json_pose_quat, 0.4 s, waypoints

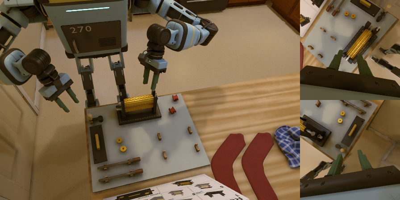R 438 -130 180, 30 31 -90, 71 -70 0, 44. L 415 201 208, 34 -22 -91, -87 -44 -22, 42. Base. Camera 971 38 872, -57 17 -80, 24 97 4
{"right": {"position": [0.438, -0.130, 0.180], "rotation": [0.086, -0.900, -0.376, -0.205], "gripper": 0.044}, "left": {"position": [0.415, 0.201, 0.208], "rotation": [0.002, -0.823, 0.530, -0.207], "gripper": 0.042}, "base": [0.000, 0.000, 0.000]}

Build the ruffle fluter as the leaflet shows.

{"left": {"position": [0.417, 0.241, 0.196], "rotation": [0.000, -0.894, 0.397, -0.207]}}
